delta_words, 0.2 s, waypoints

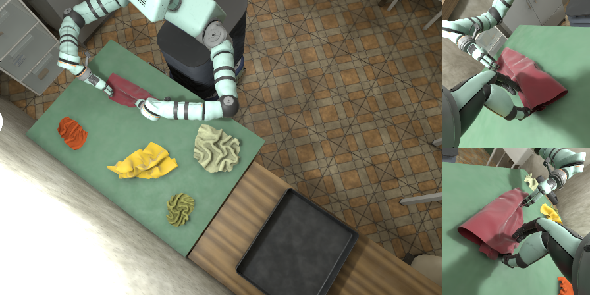R -538 1221 581, 0 100 0, 82 0 -57, 40, tips 13 13 104, 18 66 105, 4 66 105. L -345 1220 483, 0 100 0, 82 0 -57, 40, tips 13 -13 104, 18 -65 105, 4 -66 105. Base. Camera 1245, -1 97 25, 100 1 0

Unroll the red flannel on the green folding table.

R down 11 open 1t500500500i500500500m500500500 L right 1 down 11 tipaway 0t500500500i500500500
